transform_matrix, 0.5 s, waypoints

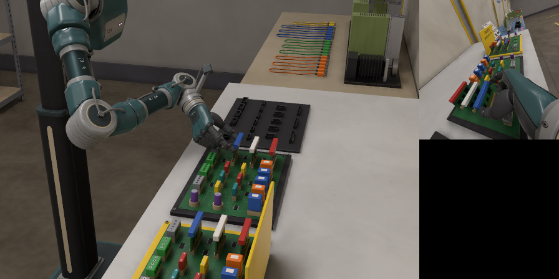R 513 -185 65, 83 0 -56, 2 -100 3, 41, tips 14 11 124, 18 89 126, 6 45 63, -10 42 56, -22 41 51. Base. Camera 792 -1431 697, -24 87 -44, 96 26 0
matrix: 0.558 0.017 0.829 0.513 0.037 -0.999 -0.004 -0.185 0.829 0.033 -0.559 0.065; gripper: 0.041; thumb: 0.014 0.011 0.124; index: 0.018 0.089 0.126; middle: 0.006 0.045 0.063; ring: -0.010 0.042 0.056; little: -0.022 0.041 0.051
base: 0.000 0.000 0.000

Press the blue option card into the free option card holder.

matrix: 0.564 0.019 0.825 0.513 0.037 -0.999 -0.003 -0.184 0.825 0.032 -0.564 0.055; gripper: 0.000; thumb: 0.017 0.054 0.115; index: 0.019 0.043 0.116; ring: -0.010 0.043 0.055; little: -0.021 0.041 0.052
